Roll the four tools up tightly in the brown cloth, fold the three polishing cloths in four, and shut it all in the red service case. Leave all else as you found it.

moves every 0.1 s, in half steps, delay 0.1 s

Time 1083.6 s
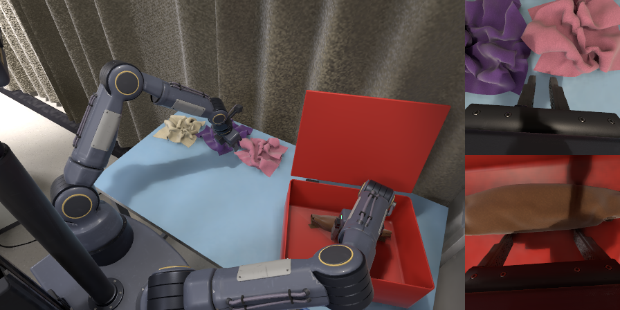C546 R595714366500600500598500481098e551633305 L504705459526594522566500424021e430604419

R500498510
R500498512502500500500
R500498512
R500498510
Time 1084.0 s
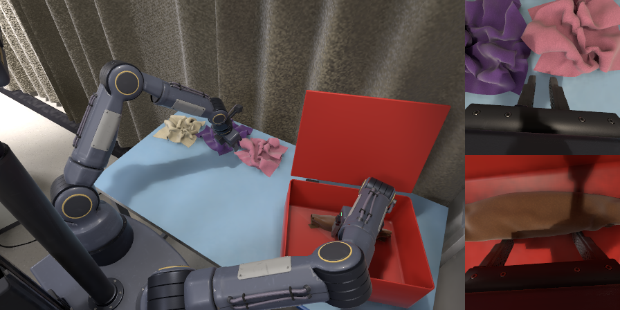C546 R596714368499600500598501480095e551634306 L504705459526594522566500424021e430604419

R500498510
R500498512
R500496512
R500498512
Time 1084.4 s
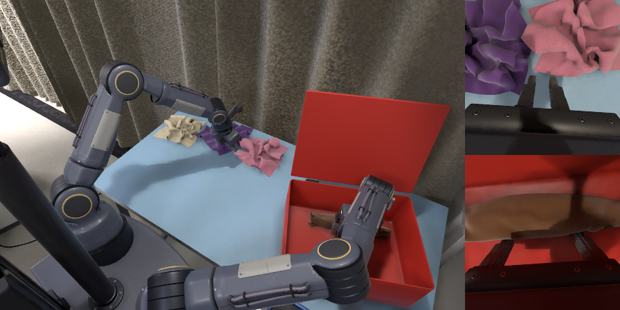C546 R596714370500600501598501480095e551635309 L504705459526594522566500424021e430604419

R500498510
R500498510
R500498512
R500498512
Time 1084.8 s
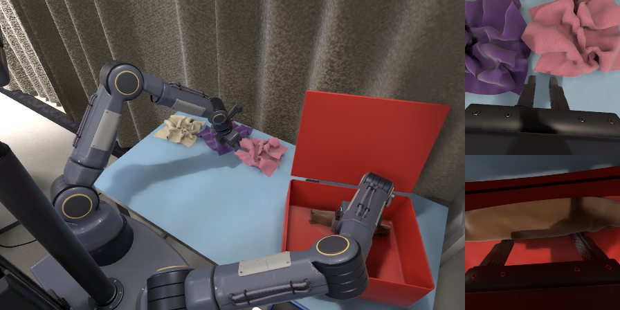C546 R597714373500600501598501480095e552636311 L504705459526594522566500424021e430604419

R500498510
R499498508
hold
hold
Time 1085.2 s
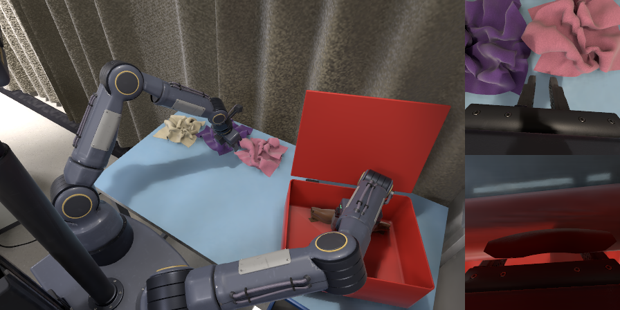C546 R597714375500600501598501480095e552637313 L504705459526594522566500424021e430604419

hold
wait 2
R498496502
R499496504e502510502
R497498507504500497500
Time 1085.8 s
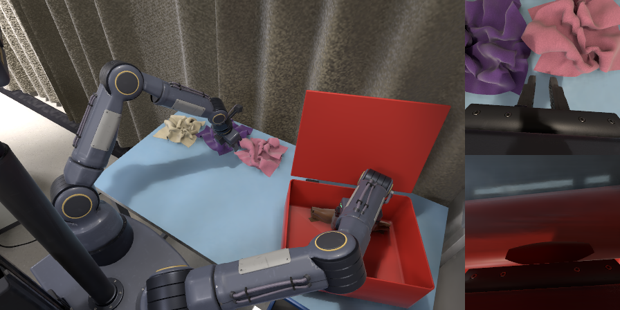C546 R597714375500600501598500480095e552637313 L504705459526594522566500424021e430604419

R497500507
R499498504504500499500
R499498504502500500500
hold
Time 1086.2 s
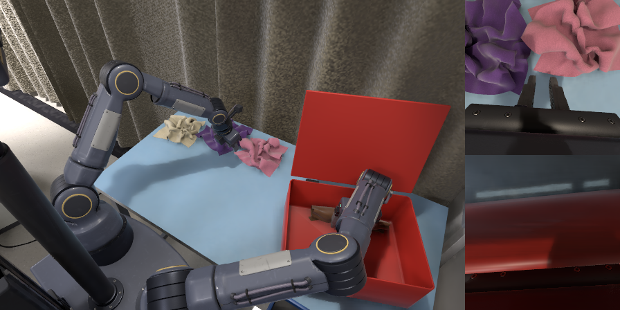C546 R597714376500600503598500480095e552638312 L504705459526594522566500424021e430604419

R496496503
R498498500500500500500
R498498500
hold
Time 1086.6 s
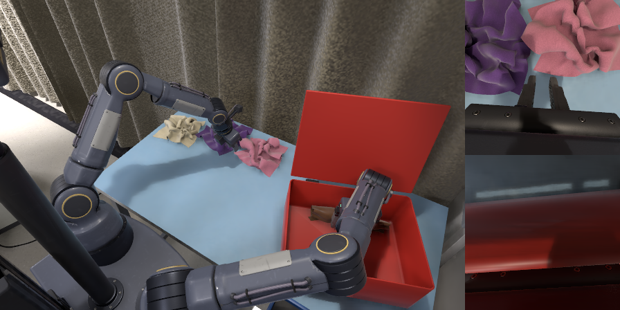C546 R597715376500600502598500481095e552638312 L504705459526594522566500424021e430604419

hold
hold
hold
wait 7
R496496499
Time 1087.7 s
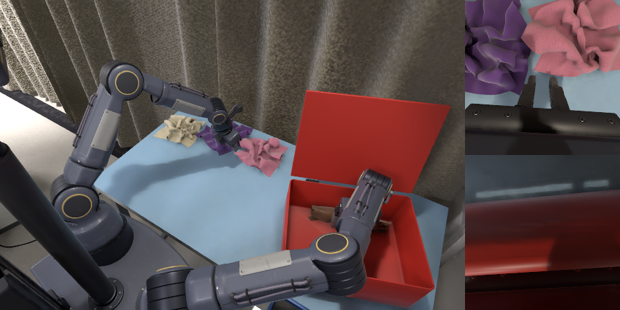C546 R597715376500600502598500481095e552638312 L504705459526594522566500424021e430604419

R495494495
R496492490
R496488487502502500493
R493482483
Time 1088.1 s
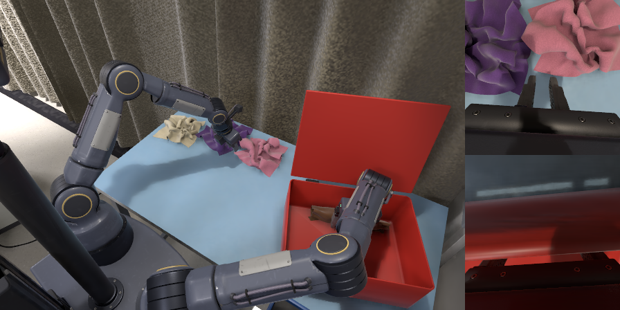C546 R597714375501600503598500481095e552636311 L504705459526594522566500424021e430604419

R491476481
R490466479502500500500
R491456481504502499493
R489444484504502497500
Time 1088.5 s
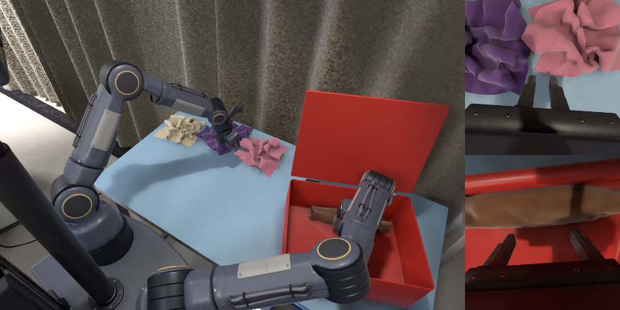C546 R596708371501600504598500480082e550631305 L504705459526594522566500424021e430604419

R487436484504502497493
R485432484504502499500
R485430484506502499493e483470474
R487430486506502499500
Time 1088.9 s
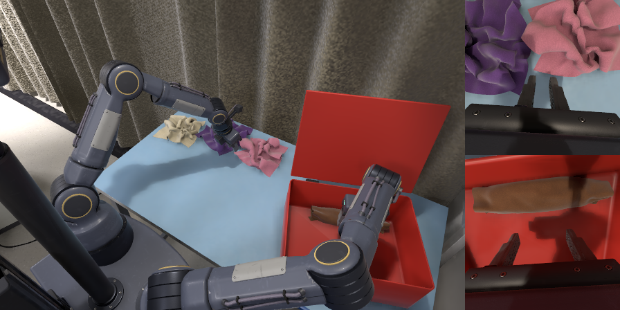C546 R594696368502600507598500478068e546623300 L504705459526594522566500424021e430604419

R487432486506502499493
R486432488504504499500
R482434489504504499492
R472440493506504499500
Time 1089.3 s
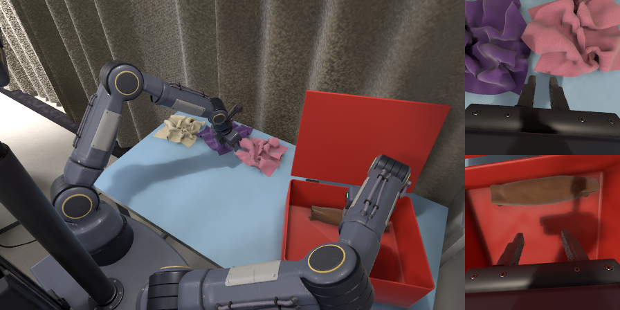C546 R591682365503599511597499476054e541616296 L504705459526594522566500424021e430604419

R463448496506504499495
R450460505506506499500
R441472512506508499495
R428482519506510497500e471468483
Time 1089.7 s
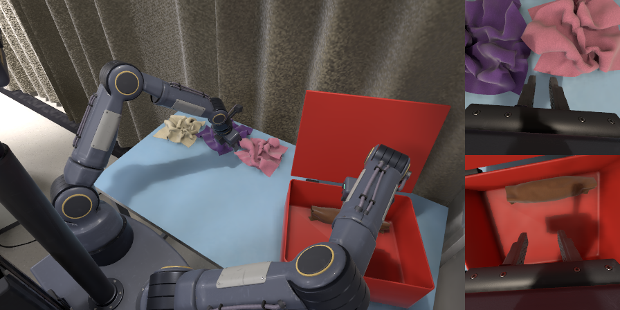C546 R584673365505599515596500472042e535608292 L504705459526594522566500424021e430604419

R421486524506512497494
R419490524506512499500
R421492524508510499500
R450496515
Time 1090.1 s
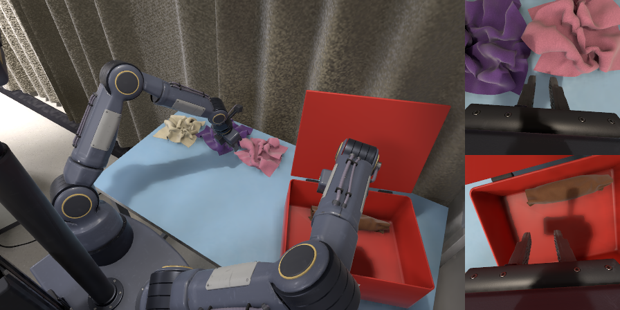C546 R568670370508598519594499465036e528601289 L503705459526594522566500424021e430604419

R478498504502502500500
hold
hold
R467494510502504500495
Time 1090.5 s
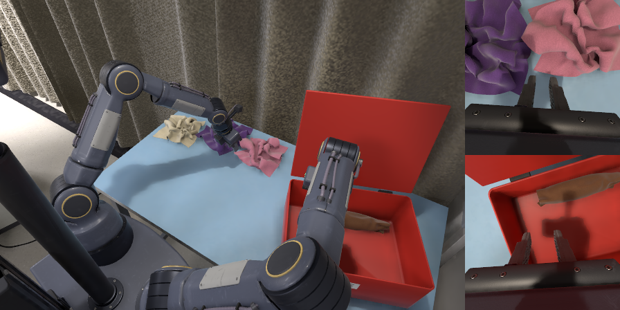C546 R564670371509598520593499463036e526600289 L504705459526594522566500424021e430604419

R436492519504508499492
R419492526506510497500
R422496530506510497500e479482506
R430500539508512497500e490492514
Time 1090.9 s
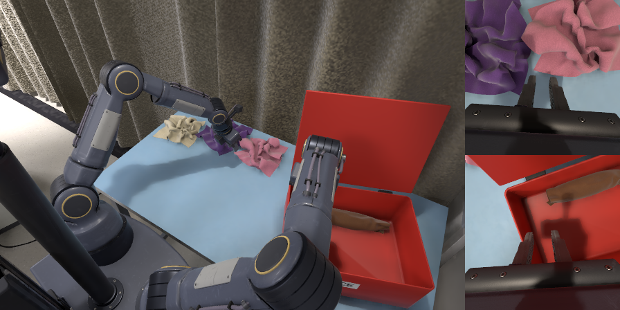C546 R554669375510597522591500459028e522596289 L503705459526594522566500424021e430604419

R437504546508512497497
R444510552508512497500
R449516560508512497500
R457520566508514497500
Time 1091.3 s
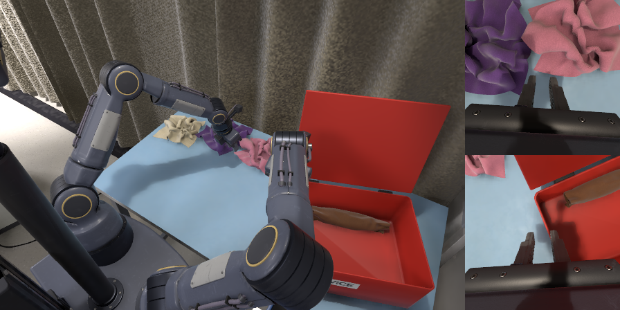C546 R540671385515595526587499450025e522595296 L503705459526594522566500424021e430604419

R459522570507514495497
R461522570507514495500
R461522570509514494500e521520572
R467524567509512494500
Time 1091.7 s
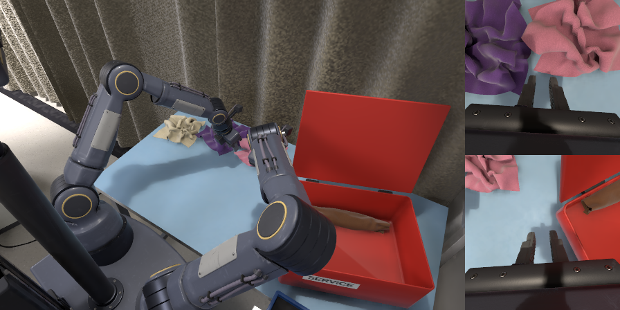C546 R532676400521593528581499442022e526599310 L503705459526594522566500424021e430604419

R474528561508510497500
R484534558506510497500
R491538554504508497500
R498542549504506497500
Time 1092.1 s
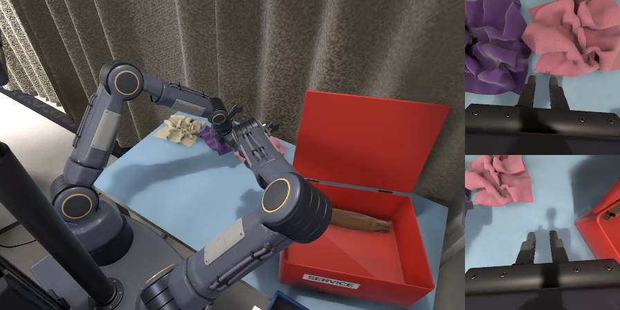C546 R527683413526592531576500435022e528603324 L503705459526594522566500424021e430604419

R506544544504504497500
R509546541
R511546539502502498500
R511546539e512540547
